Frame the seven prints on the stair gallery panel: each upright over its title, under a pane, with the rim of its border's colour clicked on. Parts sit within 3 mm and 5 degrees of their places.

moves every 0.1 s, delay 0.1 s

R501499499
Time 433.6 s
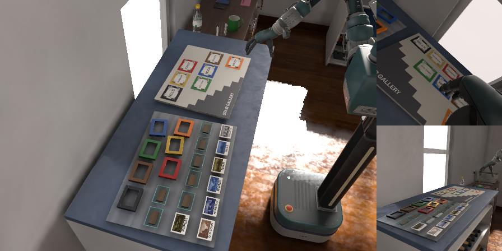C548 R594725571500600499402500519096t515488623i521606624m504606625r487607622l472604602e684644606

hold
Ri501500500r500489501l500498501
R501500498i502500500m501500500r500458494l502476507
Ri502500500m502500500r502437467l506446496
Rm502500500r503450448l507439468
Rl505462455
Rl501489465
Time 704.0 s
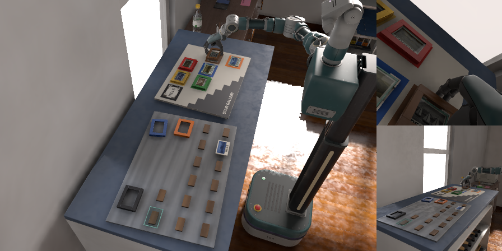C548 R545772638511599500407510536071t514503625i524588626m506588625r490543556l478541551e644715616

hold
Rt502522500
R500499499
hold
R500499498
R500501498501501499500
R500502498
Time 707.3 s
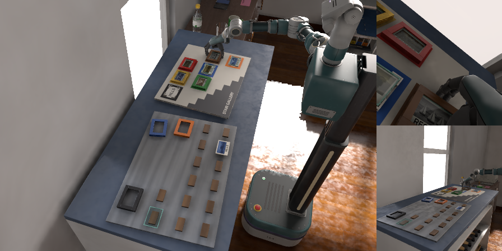C548 R545775638501600500406501535075t515500625i524591626m506591625r490543556l478541551e649716616

R500490497i500503500m500502500r500500501l500500501
Rt500501500m500503500r500499502l500499503
R501497498500499500500t500501500i500502500r500498506
Rr500499504l501498505
Rl500500504
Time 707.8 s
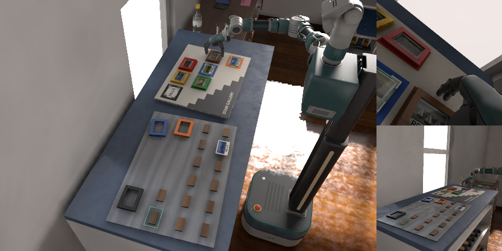C548 R545772637500600500406500534080t515499624i524594626m506595625r490541560l478540554e649715616

Rt500503500i500498500m500497500r500499505l501499505
Rt500508500i500493500m500492500
Rt499512500i500489500m500488500
Rt499510500i500489500m500489500
Rt500504500i500499500m500498500
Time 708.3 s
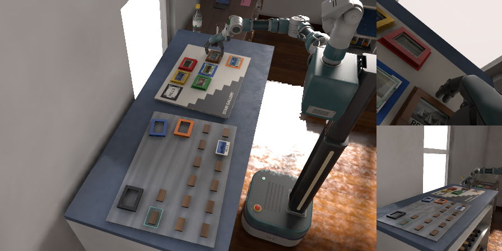C548 R545772637500600500406500534061t515509625i524585626m506585625r490540566l479539559e649715616

Rt500499500i500499500m500499500
Rt500501500i500498500m500498500
Rt501510499i499493499m500493499r500501498l500501498
Rt500502500i500498500m500498500r499500500l500501500
Rr500500501l500500501
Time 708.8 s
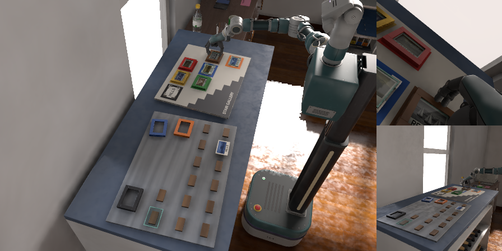C548 R545772637500600500406500534048t515516624i523579625m506579625r490540565l479540559e649715616

hold
R500501499
R500503499
R501505499
R501507498m500501500
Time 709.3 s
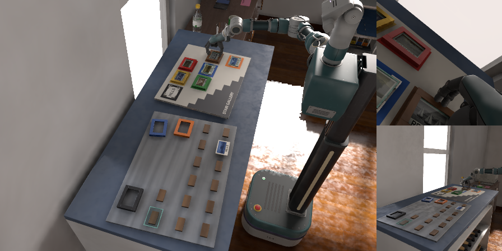C548 R545773637500600500406500534052t515513625i524580626m506580625r490540566l479539560e649715616

R501511498
R501514499
R502517499i500501500
R502519499
Rt501501500i500502500m500502501
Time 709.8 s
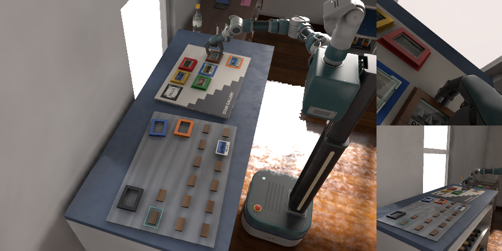C548 R545773637499600500406499534053t515511624i524579625m506580625r490540566l479539560e649716616

Rt501502500
R502519498i500503500m500503501
Rt501503500
R502520498
R502523499t501503501m500503502
R502527499i501503501
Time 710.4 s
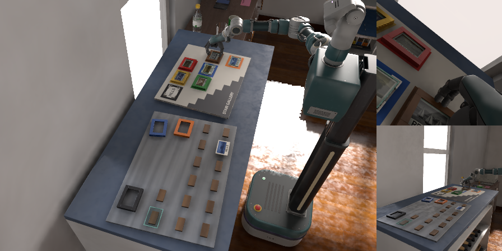C548 R545773637499600500406499534053t515511624i523580625m506580625r490540566l479539560e648716616

R502528498t501504501m500504502
Ri500501500
Ri500498500m501505502
Rt501506501m500501501r500500499l500500499
R503526498t501508500i499498500m500500501
R503512498t501501502i499504501m500505502
